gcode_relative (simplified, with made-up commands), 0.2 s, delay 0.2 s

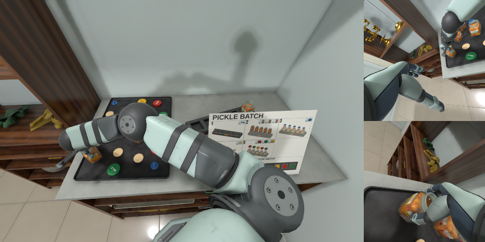R 620 86 73, -1 0 -100, 99 15 -1, 51, tips 13 8 105, 18 71 105, 4 71 105, -11 70 102. L 380 230 320, 0 0 -100, -100 0 0, 81, tips 13 10 103, 18 -89 104, 3 -89 105, -11 -90 102. Base. Head -39 49. Camera 116 -47 639, 51 -41 -75, -63 -78 0

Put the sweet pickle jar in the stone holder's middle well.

T1 G91 G1 X-1.8 Y-7.7 Z43.0 A0.0 B0.0 C-5.8 S35.7
T1 M100 (ring) 0.7 -1.3 -0.8
T2 G91 G1 X-0.4 Y-0.1 Z0.1
